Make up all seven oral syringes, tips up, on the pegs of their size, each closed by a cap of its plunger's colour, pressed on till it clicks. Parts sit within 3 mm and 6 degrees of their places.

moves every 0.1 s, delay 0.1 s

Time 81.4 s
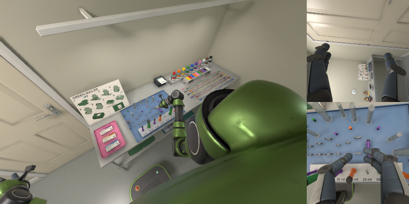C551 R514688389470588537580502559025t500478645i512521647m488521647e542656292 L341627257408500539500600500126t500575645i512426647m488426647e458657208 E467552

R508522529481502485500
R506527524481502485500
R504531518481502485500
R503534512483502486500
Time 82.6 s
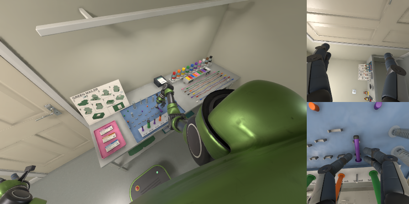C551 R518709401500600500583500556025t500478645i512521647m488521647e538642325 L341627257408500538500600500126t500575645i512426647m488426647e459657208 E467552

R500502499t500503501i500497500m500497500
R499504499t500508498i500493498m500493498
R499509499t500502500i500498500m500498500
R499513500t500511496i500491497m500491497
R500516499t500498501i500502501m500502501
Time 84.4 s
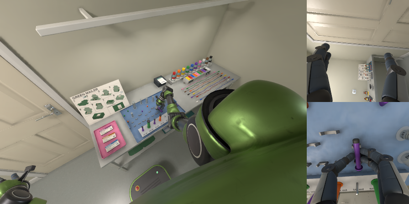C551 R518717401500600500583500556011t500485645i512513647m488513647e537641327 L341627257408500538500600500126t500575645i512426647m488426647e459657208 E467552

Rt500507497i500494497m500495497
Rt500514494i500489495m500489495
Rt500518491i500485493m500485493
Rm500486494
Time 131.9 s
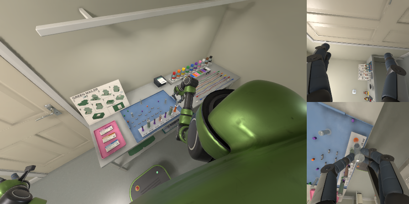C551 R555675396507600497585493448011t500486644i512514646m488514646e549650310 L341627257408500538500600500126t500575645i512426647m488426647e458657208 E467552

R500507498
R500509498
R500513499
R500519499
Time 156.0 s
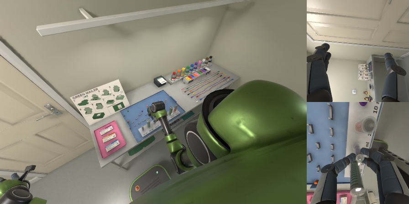C551 R503700361512599492574486434008t500487643i512515646m488510646e540658275 L341627257408500538500600500126t500575645i512426647m488426647e458657209 E467552

R501493499501498502500t500492501i500506500m500511501
R501484499501497502500t500489501i500507500m500513501
R502475501502496503500t500492501
R507467511t500497501i500503500m500504500
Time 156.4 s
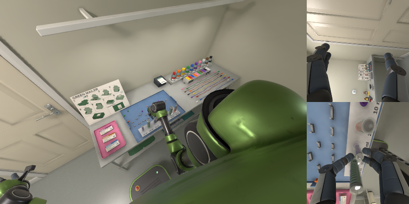C551 R503698361510599493575488435022t500480644i512520646m488519646e540658274 L341627257408500538500600500126t500575645i512426647m488426647e459657208 E467552

R513463524502497502500
R520468541501497502500t500500501
R526477553501496502500
R530486561501496503500
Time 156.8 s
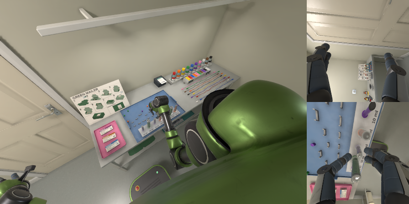C551 R506687368508600495578491438029t500476645i512523646m488523646e539658281 L341627257408500538500600500126t500575645i512426647m488426647e458657209 E467552

R532491564501496503500
R533495565502497502500
R533498565502497502500
R533501565502497502500
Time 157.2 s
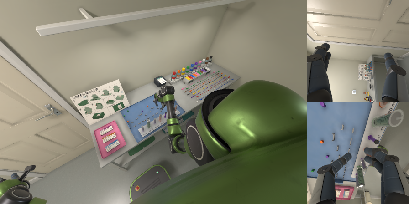C551 R516684388505600496581494442030t500476646i512523646m488523646e538654299 L341627257408500539500600500126t500575645i512426647m488426647e459657208 E467552

R532504564502496502500
R532510563502496502500
R530516560502496502500
R524524548502497503500
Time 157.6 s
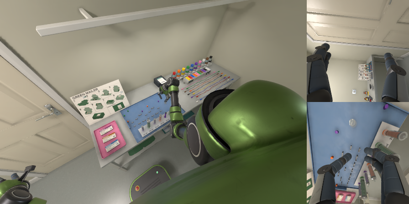C551 R526685410503600498583496445030t500476646i512523646m488523646e540647317 L341627257408500539500600500126t500575645i512426647m488426647e459657208 E467552

R517528533502497502500
R509525517502498502500
R504518507
R501510501
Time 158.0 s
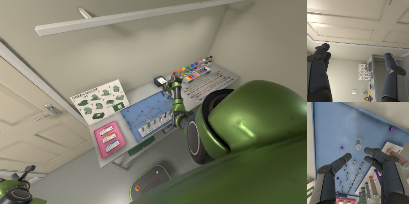C551 R533694424500600499585499448030t500476646i512523646m488523646e543639328 L341627257408500539500600500126t500575645i512426647m488426647e459657208 E467552

hold
hold
hold
hold
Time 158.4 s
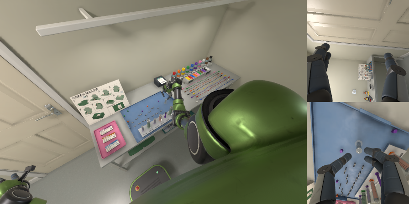C551 R533697425500600500585500448030t500476646i512523646m488523646e544639329 L341627257408500538500600500126t500575645i512426647m488426647e459657208 E467552

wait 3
R499499498
hold
R499499498
hold
hold
R500502498t500503499i500498500m500499500
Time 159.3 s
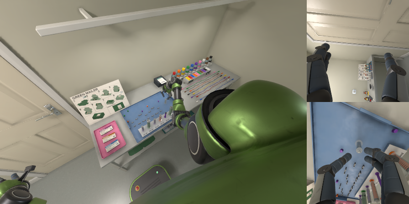C551 R533697424500600500585500448030t500476646i512523646m488523646e544639329 L341627257408500538500600500126t500575645i512426647m488426647e459657208 E467552

R500506499t500511496i500493498m500493498
R500512499t500505499i500497500m500497500
R500517499t500511497i500492498m500491498
R500519499501500499500t500495502i500502501m500502501
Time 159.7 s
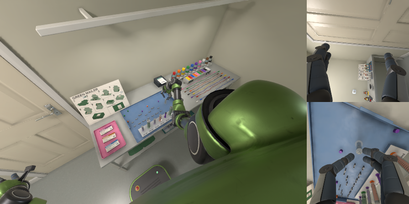C551 R533699424500600500585500448019t500483644i512519646m488519646e544639329 L341627257408500538500600500126t500575645i512426647m488426647e459657208 E467552

R500519499i500503501
R500515499t500492502
R500510498
hold
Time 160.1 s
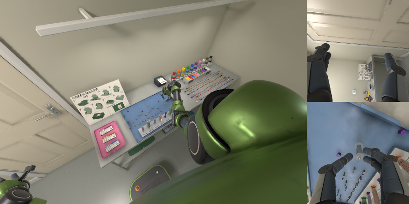C551 R533706424500600500585500448025t500479645i512520646m488520646e543639329 L341627257408500538500600500126t500575645i512426647m488426647e459657208 E467552

hold
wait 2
Rt500504500i500495500m500496500
hold
Rt500504500i500495500m500496500
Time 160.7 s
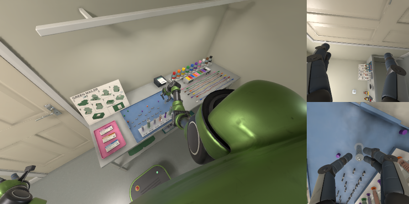C551 R533706424500600500585500448025t500478645i512520647m488520646e543639329 L341627257408500538500600500126t500575645i512426647m488426647e459657208 E467552

Rt500504500i500495500m500496500
Rt500504500i500495500m500496500
Rt500504500i500495500m500496500
Rt500504500i500496500m500496500
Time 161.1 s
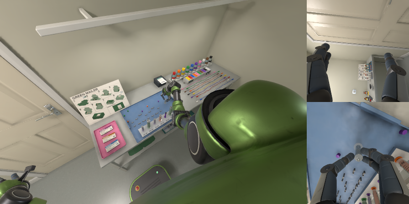C551 R533706424500600500585500448014t500484645i512514647m488515646e543639329 L341627257408500538500600500126t500575645i512426647m488426647e459657208 E467552

Rt500504498i500496498m500497499
Rt500516492i500487494m500489495
Rt500525486i500479490m500481491
R499497499t500527484i500477488m500478489
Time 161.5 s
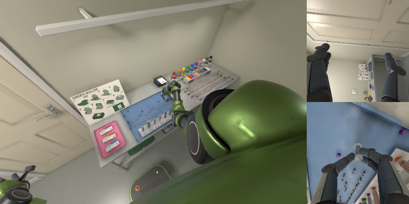C551 R533706424500600500585500448009t500486644i512512646m488513646e543639329 L341627257408500538500600500126t500575645i512426647m488426647e459657208 E467552

R499492499499499500500t500521490i500481491m500482492
R499482498499498499500t500516493i500484493m500485494
R500470497499498498500m500484493
R499457492499498498500
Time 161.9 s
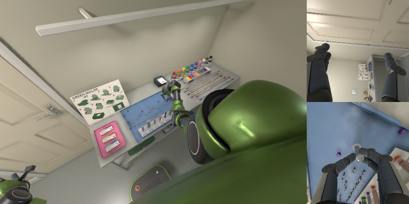C551 R533704424501600500586499449006t500488643i512511646m488512646e543639329 L341627257408500538500600500126t500575645i512426647m488426647e459657208 E467552

R499446484499498498500
R498444470499498498500t500518491i500483492
R497450457499498498500t500521489i500480490m500481491
R495462444498498498500t500523488i500478489m500479490
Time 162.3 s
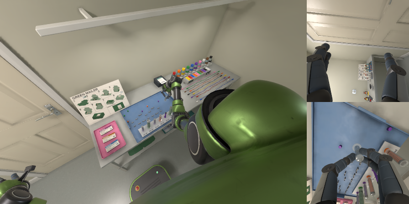C551 R532689420503600499587497451007t500488643i512511646m488512646e543641326 L341627257408500538500600500126t500575645i512426647m488426647e459657208 E467552

R494476435498498498500t500524487i500477488m500478489
R494487430498498498500
R494495428498498498500
R494498432498498498500
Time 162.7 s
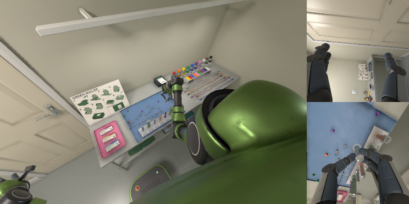C551 R531679401505600498588495453006t500488643i512511646m488512646e542649312 L341627257408500538500600500126t500575645i512426647m488426647e459657208 E467552

R495501440498497498500
R496502455
R498505473
R499505488
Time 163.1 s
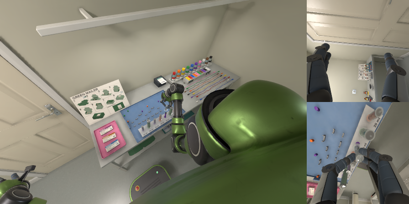C551 R529679381508600497589492456006t500488643i512511646m488512646e541655296 L341627257408500538500600500126t500575645i512426647m488426647e459657208 E467552

R500505496
R500503499499500500500
hold
hold
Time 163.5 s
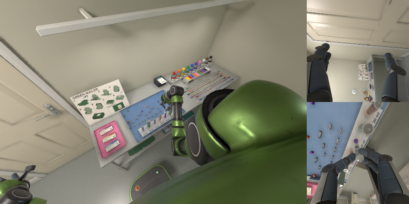C551 R529680378508600496589491456006t500488643i512511646m488512646e541656293 L341627257408500538500600500126t500575645i512426647m488426647e458657208 E467552

hold
hold
Rm500477488
hold
hold
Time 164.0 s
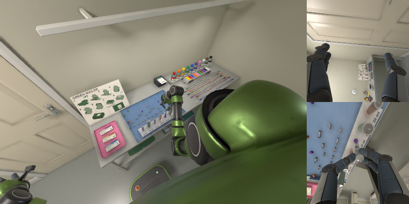C551 R529681378508600496589491456006t500488643i512511646m488512646e541656293 L341627257408500538500600500126t500575645i512426647m488426647e459657208 E467552

R501500499t500519491i500482491m500481491
Rt500515494i500484493m500484493
R501501499500500499500
R501502500500500498500t500516493
R500503500
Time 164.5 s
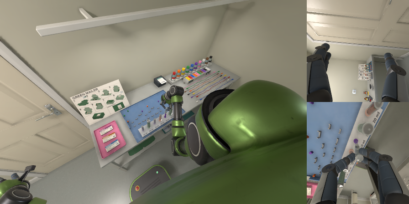C551 R529681378508600496589491456007t500487644i512511646m488512646e541656293 L341627257408500538500600500126t500575645i512426647m488426647e459657208 E467552

R500505500
R500506499
R500509499
R500514499
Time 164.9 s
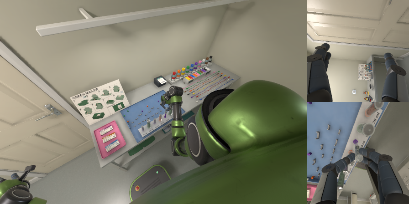C551 R529682379510599496589490456007t500487644i512511646m488512646e540656292 L341627257408500538500600500126t500575645i512426647m488426647e459657208 E467552

R500520499
R501527498t500518492i500483492m500484492
R501533499t500521490i500481491m500481491
R501537498t500524488i500479490m500480490
